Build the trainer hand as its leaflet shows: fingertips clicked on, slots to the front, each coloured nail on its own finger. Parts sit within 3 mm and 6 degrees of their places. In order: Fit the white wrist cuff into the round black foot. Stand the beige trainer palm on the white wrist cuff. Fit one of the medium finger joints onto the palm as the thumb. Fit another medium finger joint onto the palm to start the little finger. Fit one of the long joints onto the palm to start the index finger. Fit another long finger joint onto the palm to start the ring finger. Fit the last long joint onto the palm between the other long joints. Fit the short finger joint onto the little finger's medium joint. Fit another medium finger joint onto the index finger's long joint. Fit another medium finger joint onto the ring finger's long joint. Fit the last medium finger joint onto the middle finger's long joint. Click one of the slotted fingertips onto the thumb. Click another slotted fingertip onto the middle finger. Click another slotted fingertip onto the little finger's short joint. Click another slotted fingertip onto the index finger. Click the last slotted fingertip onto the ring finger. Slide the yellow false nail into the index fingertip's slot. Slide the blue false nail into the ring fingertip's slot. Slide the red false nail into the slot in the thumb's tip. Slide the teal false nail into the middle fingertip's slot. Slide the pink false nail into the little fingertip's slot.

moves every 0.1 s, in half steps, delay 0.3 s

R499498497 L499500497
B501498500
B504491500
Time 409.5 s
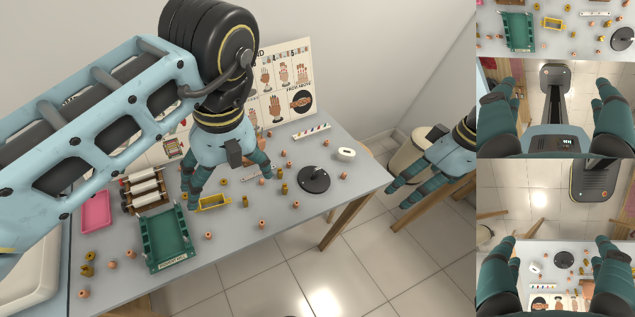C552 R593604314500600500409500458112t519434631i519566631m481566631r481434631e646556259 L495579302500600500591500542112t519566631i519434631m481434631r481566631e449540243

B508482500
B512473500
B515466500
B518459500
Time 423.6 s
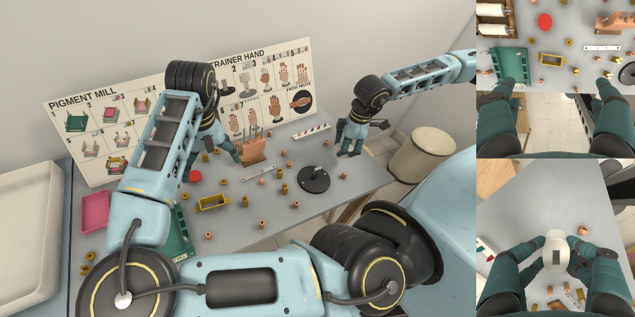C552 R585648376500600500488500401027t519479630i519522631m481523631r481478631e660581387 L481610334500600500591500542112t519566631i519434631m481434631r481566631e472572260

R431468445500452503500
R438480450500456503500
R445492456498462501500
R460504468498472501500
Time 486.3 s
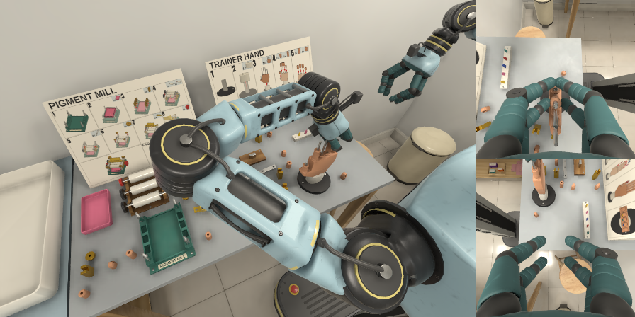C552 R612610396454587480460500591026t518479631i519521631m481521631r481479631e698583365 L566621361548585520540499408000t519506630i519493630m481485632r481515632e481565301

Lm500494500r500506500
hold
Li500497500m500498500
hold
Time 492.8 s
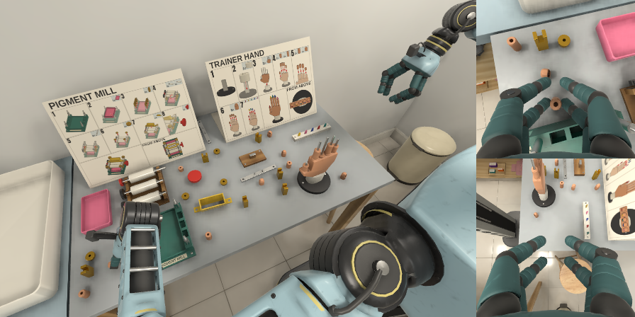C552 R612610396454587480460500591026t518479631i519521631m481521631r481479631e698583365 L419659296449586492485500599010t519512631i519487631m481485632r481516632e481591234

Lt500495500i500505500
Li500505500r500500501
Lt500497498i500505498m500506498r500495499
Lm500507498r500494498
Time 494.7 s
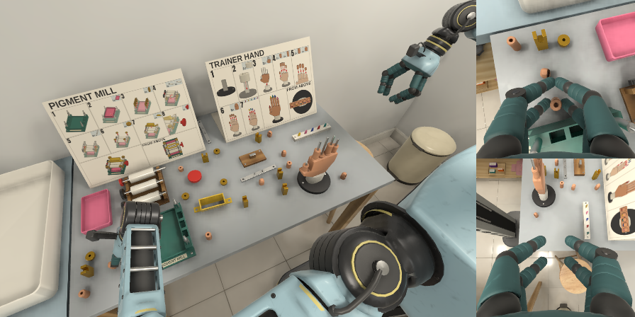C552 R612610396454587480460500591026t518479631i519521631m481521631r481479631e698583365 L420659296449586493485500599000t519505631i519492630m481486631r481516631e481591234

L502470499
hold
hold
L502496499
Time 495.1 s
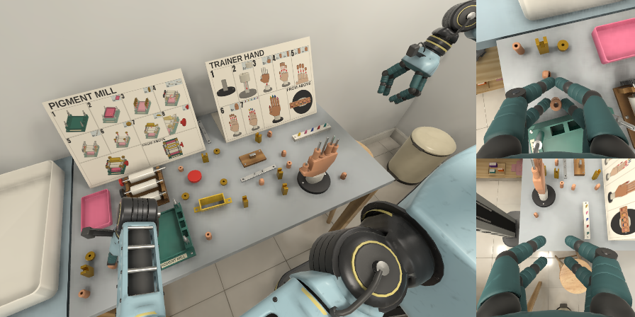C552 R612610396454587480460500591026t518479631i519521631m481521631r481479631e698583365 L420653296449586493485500599000t519505631i519492630m481486631r481516631e482592233

Lt500498499
hold
hold
L510486503500506500500
L522470508500512497500
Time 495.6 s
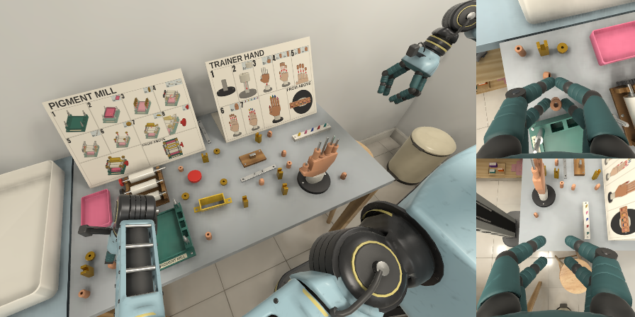C552 R612610396454587480460500591026t518479631i519521631m481521631r481479631e698583365 L420652296449586493485500599000t519505631i519492630m481486631r481516631e482592233

L545448518499526493500
L569432527501538489500e522516473
L591430535499552486500i500503499
L603436541499560483500
L610448546496566482500
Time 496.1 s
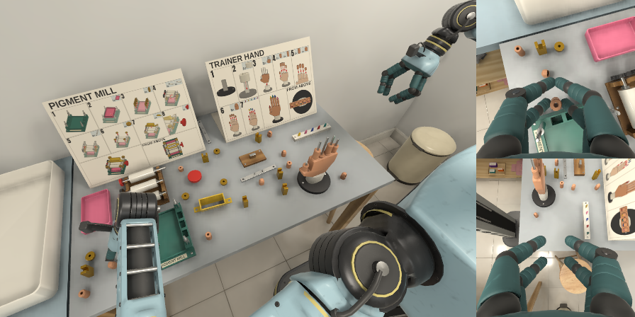C552 R612610396454587480460500591026t518479631i519521631m481521631r481479631e698583365 L423648297450586496491500600000t519505631i519492630m481486631r481516631e483592231

L614456548494568482500e505506493
L615460550492568483500
L617462548493568485500
L618462550493570485500
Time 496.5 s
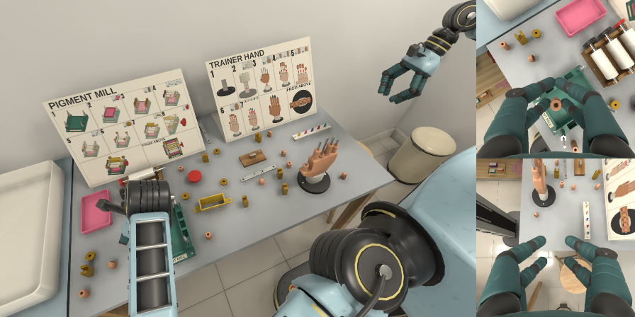C552 R612610396454587480460500591026t518479631i519521631m481521631r481479631e698583365 L438637304458590509522500598000t519505630i519492630m481486631r481516631e487594227

L618462550493570488500
L618464550493570491500e475488533
L619464551494570492500e471486541
L621464550494570492500e466480544
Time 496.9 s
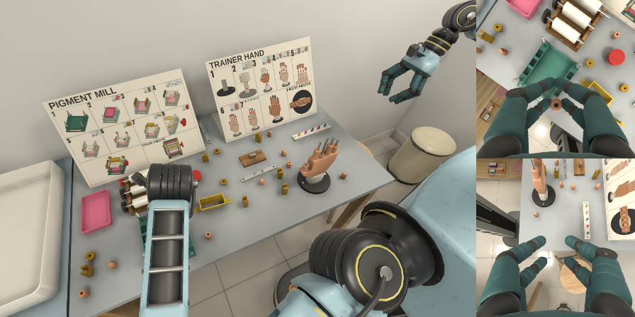C552 R612610396454587480460500591026t518479631i519521631m481521631r481479631e698583365 L457631313470594519556501583000t519505630i519492630m481486631r481516631e486594228

L621464550495570494500
L621464550496570495500
L622462552498572497500
L622464552500572497500
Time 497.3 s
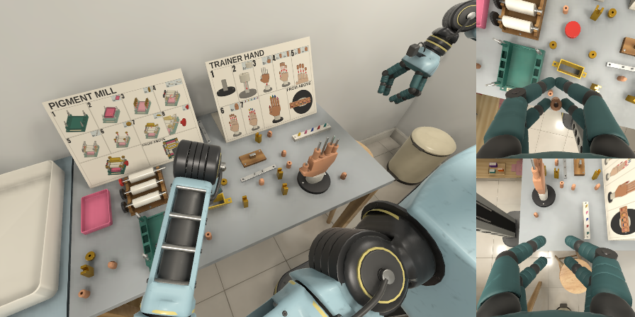C552 R612610396454587480460500591026t518479631i519521631m481521631r481479631e698583365 L476625321483595524583501555000t519505630i519492630m481486631r481516631e482591233

L621464550503572498500
L621464550505570496500
L621464550508570497500e483444585
L621464550509570495500e488442585
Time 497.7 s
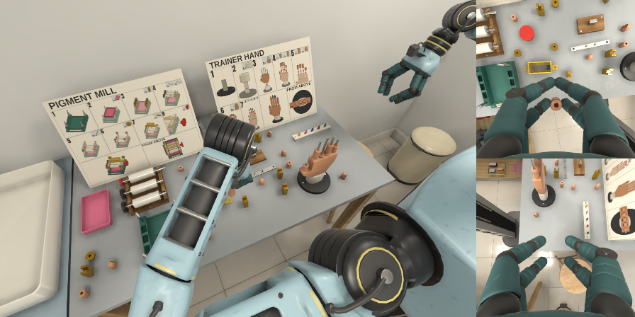C552 R612610396454587480460500591026t518479631i519521631m481521631r481479631e698584365 L495620330494596527598501519000t519505630i519492630m481486631r481516631e476585244

L618464550509570495500e495442591
L618464550509570493500e500446591
L618464550511570491500
L618464550514570489500
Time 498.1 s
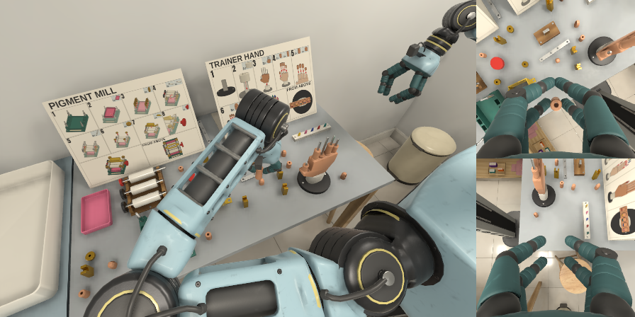C552 R612610396454587480460500591026t518479631i519521631m481521631r481479631e698583365 L514614338505595530598500481000t519505630i519492630m481486631r481516631e472576258

L618464550513568487500
L616464551513568485500
L616464551512568483500e527478599
L608470547512564483500e530486593
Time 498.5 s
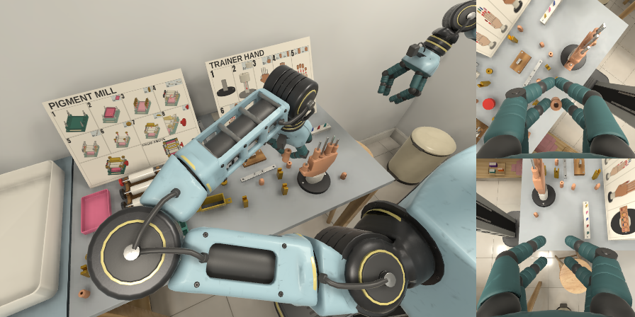C552 R612610396454587480460500591026t518479631i519521631m481521631r481479631e698583365 L533608347520593530584500445000t519505630i519492630m481486631r481516631e473568273

L596478542510556484500e529496586
L572492530507542487500e523504566
L548508519505528491500
L526514507
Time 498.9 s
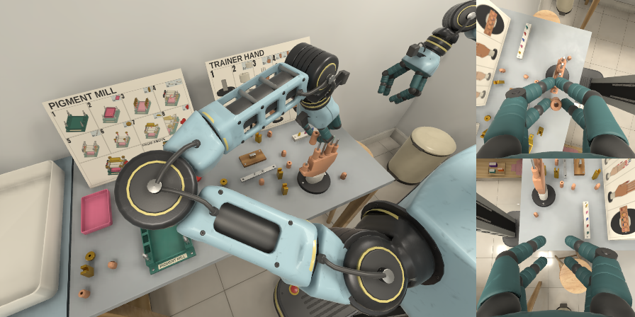C552 R612610396454587480460500591026t518479631i519521631m481521631r481479631e698583365 L552603355537590524558498418000t519505630i519492630m481486631r481516631e477564289

hold
L504504499
hold
hold
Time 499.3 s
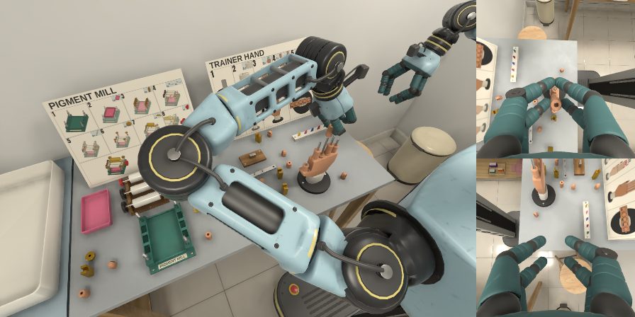C552 R613610396454587480460500591026t518479631i519521631m481521631r481479631e698583365 L562603359546587519541498409000t519505630i519492630m481486631r481516631e480564298

hold
hold
hold
L498500497
hold
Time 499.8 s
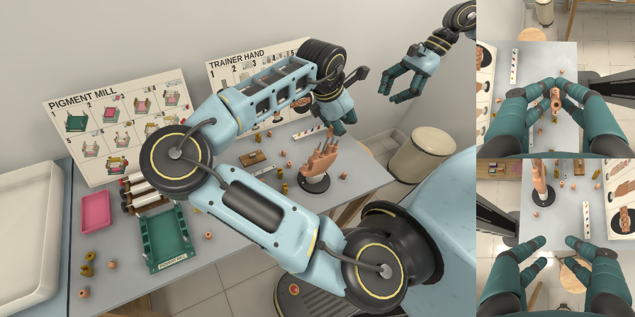C552 R612610396454587480460500591026t518479631i519521631m481521631r481479631e698583365 L562603359546587519540499408000t519505630i519492630m481486631r481516631e480565298

L498500497
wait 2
L498504497499502498500
L496508495
L496510495
L498512497
hold
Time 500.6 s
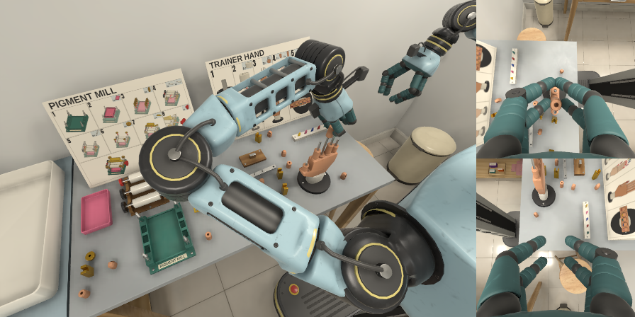C552 R613610396454587480460500591026t518479631i519521631m481521631r481479631e698583365 L562604359547586518540498408000t519505630i519492630m481486631r481516631e480565298

hold
hold
hold
L500516497i500504499
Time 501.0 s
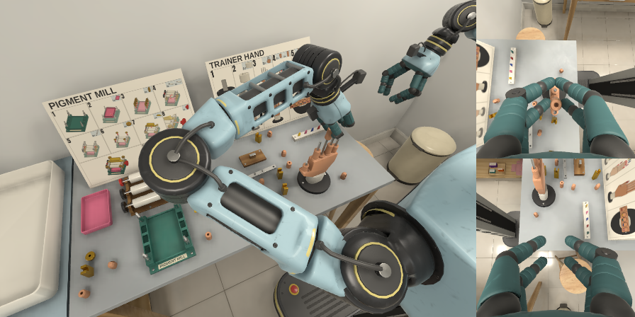C552 R612610396454587480460500591026t518479631i519521631m481521631r481479631e698583365 L562605359547586518539498408000t519505630i519492630m481486631r481516631e479566298

L500532497
L500550497
L498558497i500503498
L498562497
L499560496
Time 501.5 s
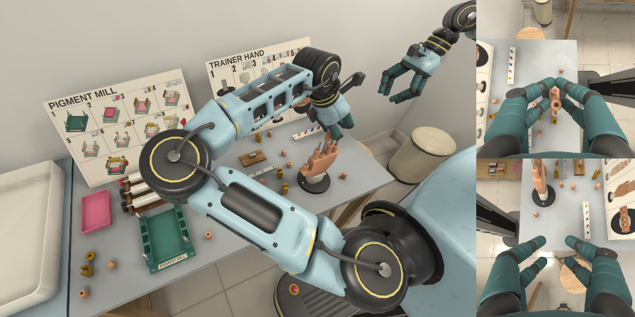C552 R613610396454587480460500591026t518479631i519521631m481521631r481479631e698583365 L562608359547586518539498408000t519505630i519492631m481486631r481516631e479567298

L500548497i500503499e497514502
L500536497e500506503
L500520497t500502500i500499500m500502499r500498499
Lt500510501i500492501m500497500r500502500
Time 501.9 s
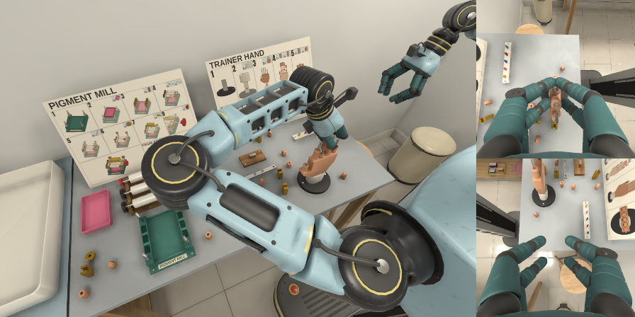C552 R612610396454587480460500591026t518479631i519521631m481521631r481479631e698583365 L561617359547586518539498408000t519505630i519492630m481486631r481516631e478571298

Lt500514500i500488500m500494500r500505500
Lt500513500i500488500m500494500r500505500
Lt500507500
hold
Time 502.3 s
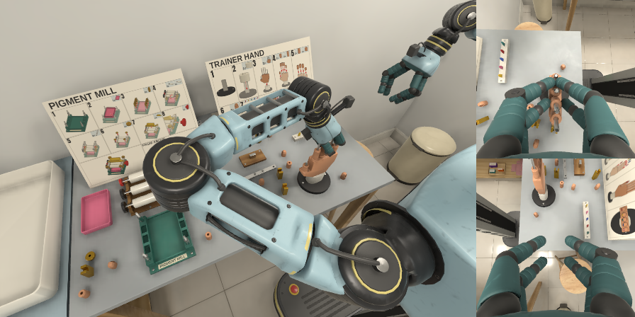C552 R612610396454587480460500591026t518479631i519521631m481521631r481479631e698583365 L562622359547586518539498408002t519509631i519490631m481485631r481516631e478572299

hold
L499496498
L499480498
L499458498
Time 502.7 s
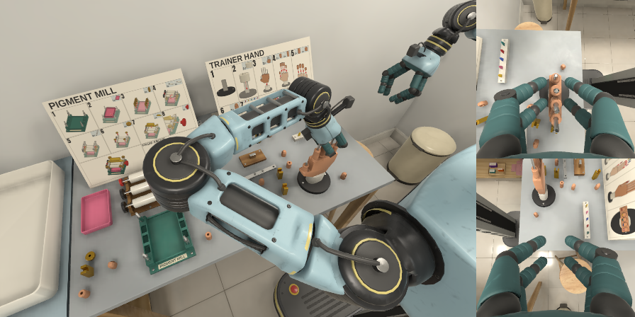C552 R612610396454587480460500591026t518479631i519521631m481521631r481479631e698583365 L562622359547586518539498408025t519521631i519479631m481479631r481521631e478572299

L496422498502498499500
L488400497502492499500
L456416499500470500500
L420452502500446500500
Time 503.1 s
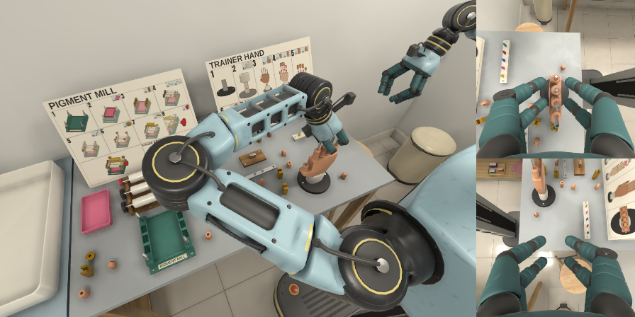C552 R612610396454587480460500591026t518479631i519521631m481521631r481479631e698583365 L561618359547586518540498408026t519521631i519479631m481479631r481521631e478571298

L394494504500426500500t500496499i500506499m500506499r500494499e472500413
L381522504500418500500t500499500i500502500m500502500r500498500e473508407
L377540505500414500500t500495498i500507498m500507498r500492498
L378548507501412502500t500501501i500499501m500499501r500501501
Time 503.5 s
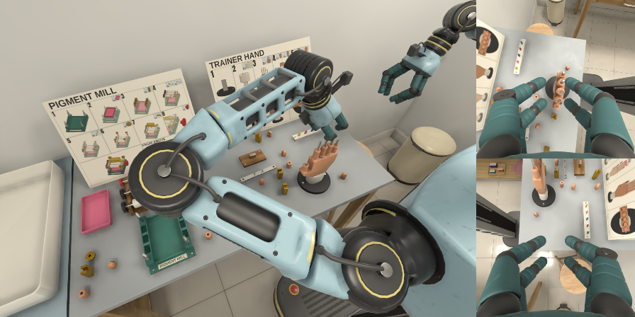C552 R613610396454587480460500591026t518479631i519521631m481521631r481479631e698583365 L556607360544586525552498414026t519521631i519479631m481479631r481521631e477567293

L378550507501412502500t500501501
L378552507501412502500t500502501
L378552507501412502500
L377552508500412503500r500501500
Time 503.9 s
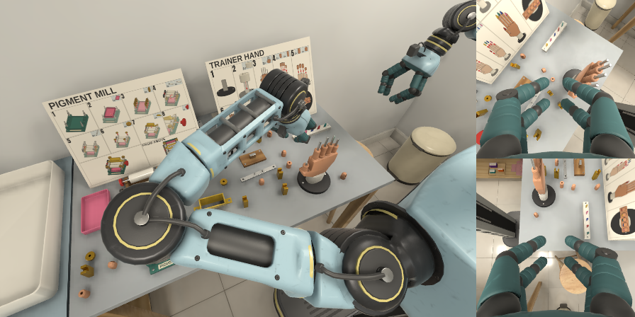C552 R612610396454587480460500591026t518479631i519521631m481521631r481479631e698583365 L534613362526586544588498452019t519518631i519483630m481483630r481517630e473570278

L377552508500412503500
L378552509500412503500
L378552509500410503500e499506511
L376554511500410503500e500502523
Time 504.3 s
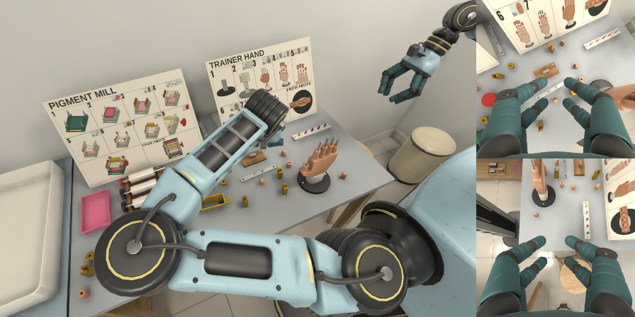C552 R612610396454587480460500591026t518479631i519521631m481521631r481479631e698583365 L513621364503586551600497498022t519519631i519481631m481481631r481519631e471574271

L376552511501410504500
L377552512501412504500
L377552512499412506500
L377552512498412504500
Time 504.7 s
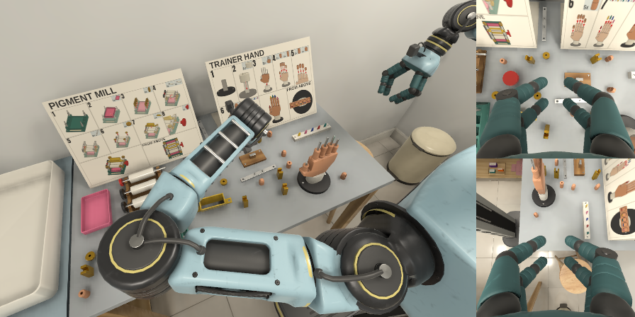C552 R612610396454587480460500591026t518479631i519521631m481521631r481479631e698583365 L493629365479587545589498546022t519519631i519481631m481481631r481519631e471576271

L376552511500412503500
L376552513500412503500
L376552513500412503500
L380552513500414503500e523516588
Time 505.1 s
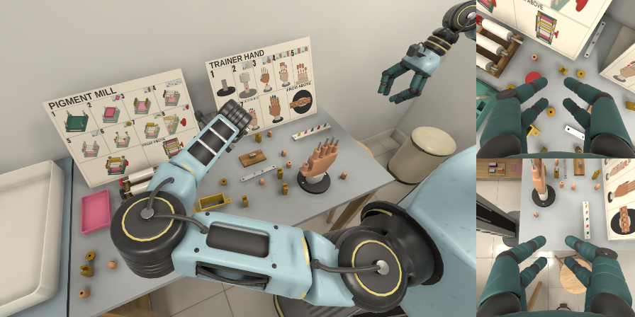C552 R612610396454587480460500591026t518479631i519521631m481521631r481479631e698583365 L472638367459586529556499583022t519519631i519481631m481481631r481519631e471577278

L392554511500422503500
L409554508501436504500
L438550505501456504500
L466544502500476503500
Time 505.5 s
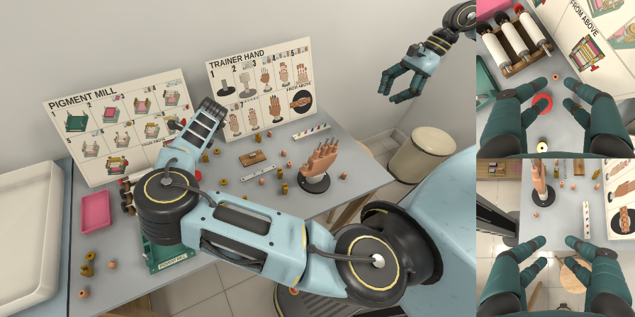C552 R612610396454587480460500591026t518479631i519521631m481521631r481479631e698583365 L452647369450587506511500599022t519519631i519481631m481481631r481519631e474580290

hold
L496516498
hold
L502502499501500502500
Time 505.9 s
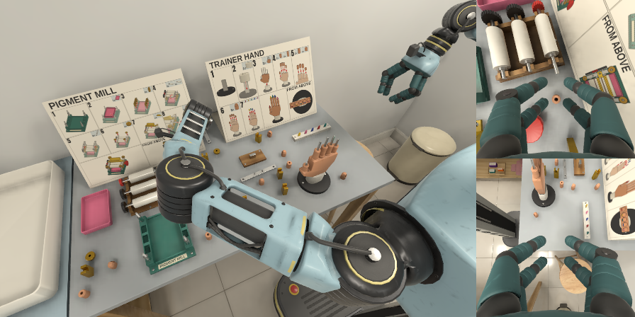C552 R612610396454587480460500591026t518479631i519521631m481521631r481479631e698583365 L442654370450586493487500599022t519519631i519481631m481481631r481519631e478584300

hold
hold
hold
L499512498
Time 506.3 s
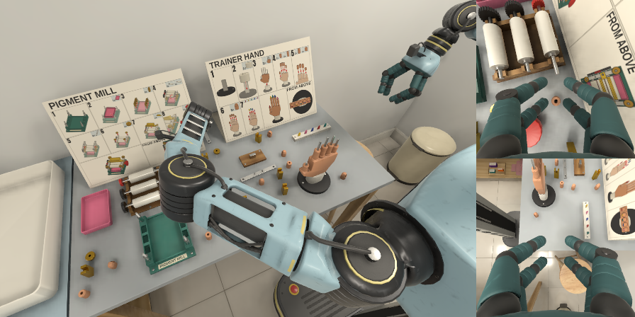C552 R612610396454587480460500591026t518479631i519521631m481521631r481479631e698583365 L442656370449586493486500599022t519519631i519481631m481481631r481519631e478585301

L499526498
L499536498
L502534499
L502524499
hold
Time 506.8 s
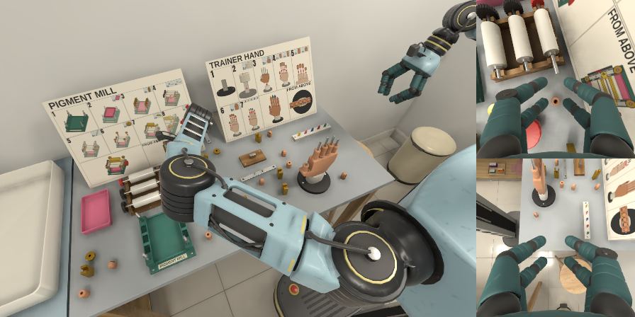C552 R612610396454587480460500591026t518479631i519521631m481521631r481479631e698583365 L441657370449586493486500599022t519519631i519481631m481481631r481519631e478586302

hold
Lt500495500i500505500m500505500r500495500
hold
Lt500495500i500505500m500505500r500495500
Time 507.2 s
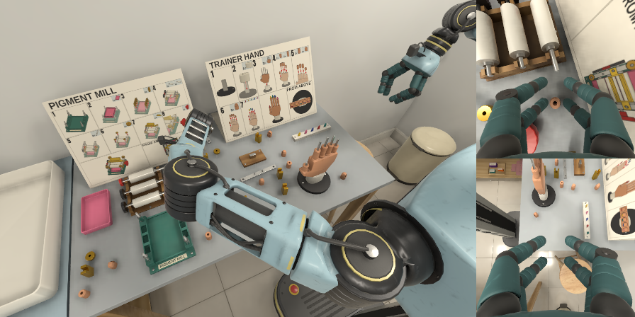C552 R612610396454587480460500591026t518479631i519521631m481521631r481479631e698583365 L442662370449586493486500599022t519519631i519481631m481481631r481519631e479588303

L500498497t500495500i500505500m500506500r500495500
Lt500495500i500505500m500501500r500499500
Lt500495500i500505500
Lt500495500i500505500m500500499
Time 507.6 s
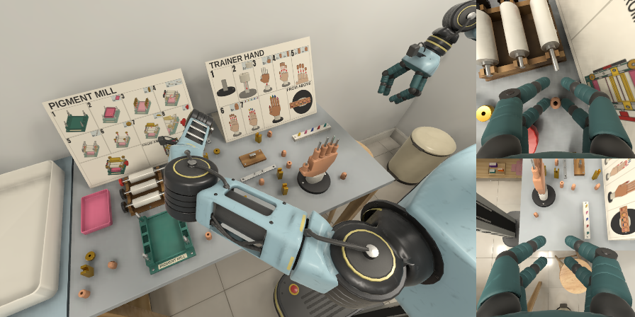C552 R612610396454587480460500591026t518479631i519521631m481521631r481479631e698583365 L442662370449586493486500599013t519515631i519485631m481484631r481516631e479588303

Lt500495500i500505500
Lt500496500i500505500
Lt500498499i500504498m500506498r500494498
Lt500494497i500510495m500513496r500487495
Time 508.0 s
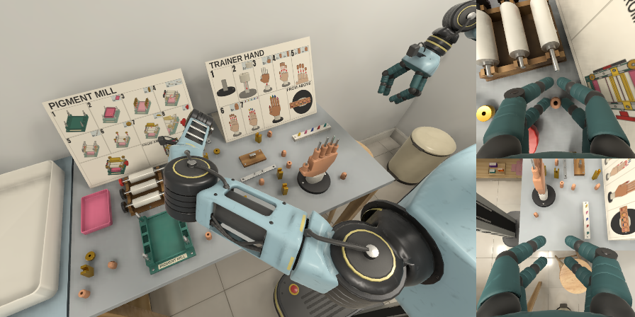C552 R612610396454587480460500591026t518479631i519521631m481521631r481479631e698583365 L442662370449586493486500599002t519508631i519490631m481484632r481516632e479588303

Lt500498498i500504497m500507498r500493497
Li500503498r500494498
Lt500499499
hold
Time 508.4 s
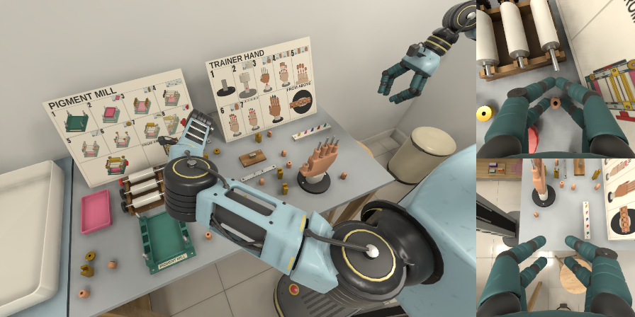C552 R612610396454587480460500591026t518479631i519521631m481521631r481479631e698583365 L442662370449586493486500599000t519506631i519493631m481485631r481515631e479588303

hold
L500482497
L500466497
L500456497500498500500
L500458497
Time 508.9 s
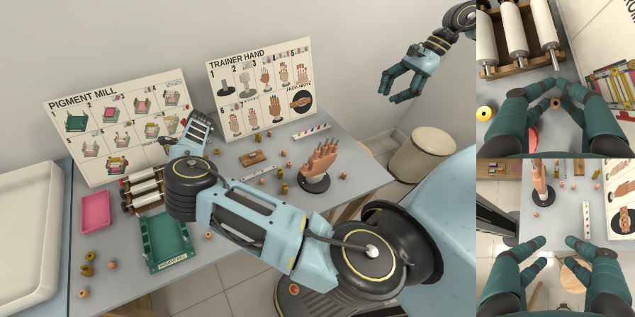C552 R612610396454587480460500591026t518479631i519521631m481521631r481479631e698583365 L442662370449586493486500599000t519506630i519493630m481486631r481515631e479588303

L502470499
hold
hold
hold
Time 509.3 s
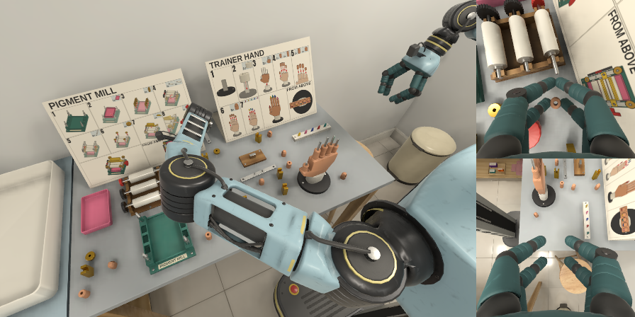C552 R612610396454587480460500591026t518479631i519521631m481521631r481479631e698583365 L442656370449586493486500599000t519506630i519493630m481486631r481515631e478585302

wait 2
L515486496500510500500
L532470495500520500500
L558454493500536500500
L579446491500550500500
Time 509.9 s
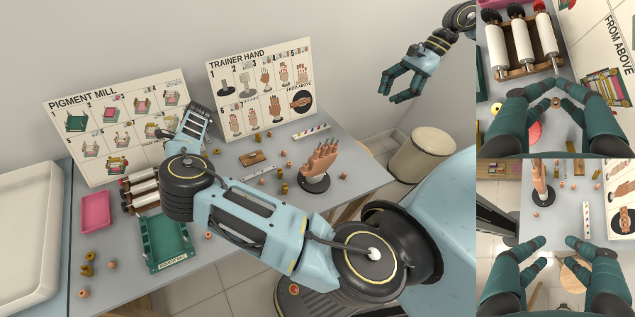C552 R612610396454587480460500591026t518479631i519521631m481521631r481479631e698583365 L442655370449586492485500599000t519506630i519493630m481486631r481515631e478585301

L595444489500560500500
L604448490500566500500
L608452489499568498500
L608454489499568498500e490480452
